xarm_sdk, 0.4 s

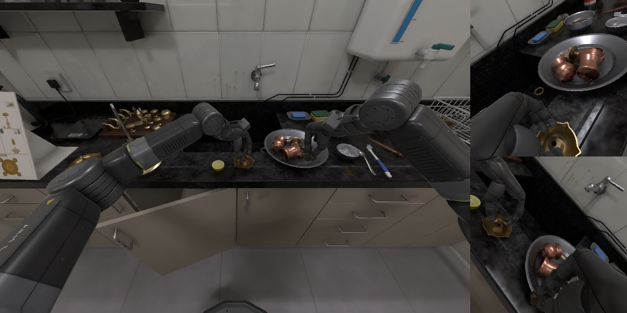R 533 -233 131, -1 0 -100, 94 33 -1, 0, tips 15 37 125, 23 48 125, 7 48 126, -10 43 56, -22 41 51. L 612 -35 53, -14 -23 -96, -87 50 0, 29, tips 15 -25 124, 24 -69 125, 6 -69 125, -10 -40 66, -21 -39 60. Base. Head 0 33. Camera 165 -1 451, 74 0 -67, 0 -100 0
right.set_servo_cartesian([533.2, -233.0, 131.0, -179.7, -0.1, 109.5])
right.set_gripper_position(0)
right.move_thumb(14.9, 36.7, 124.8)
right.move_index(23.4, 47.8, 124.9)
right.move_middle(6.6, 48.4, 125.8)
right.move_ring(-10.4, 43.1, 55.8)
right.move_little(-21.9, 41.5, 51.0)
left.set_servo_cartesian([611.6, -35.5, 53.1, 179.8, -15.7, -119.9])
left.set_gripper_position(256)
left.move_thumb(15.2, -25.2, 124.3)
left.move_index(23.8, -68.8, 125.4)
left.move_middle(6.0, -69.2, 124.9)
left.move_ring(-9.7, -40.3, 66.3)
left.move_little(-20.9, -39.1, 59.9)
base.move(0.0, 0.0, 0.0)
head.move(0.0, 32.9)

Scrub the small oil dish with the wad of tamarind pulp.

right.set_servo_cartesian([533.2, -230.9, 130.6, -179.6, -0.1, 109.5])
right.move_thumb(16.1, 51.8, 120.0)
right.move_index(21.4, 41.3, 122.3)
right.move_middle(5.4, 41.1, 121.9)
right.move_ring(-10.7, 42.7, 55.7)
right.move_little(-21.2, 40.6, 51.4)
left.set_servo_cartesian([612.6, -33.5, 53.8, 179.8, -15.7, -119.9])
left.move_index(23.8, -69.2, 125.5)
left.move_middle(6.0, -69.3, 124.9)
left.move_ring(-9.7, -40.3, 65.5)
left.move_little(-20.6, -39.1, 60.1)
head.move(0.2, 32.8)
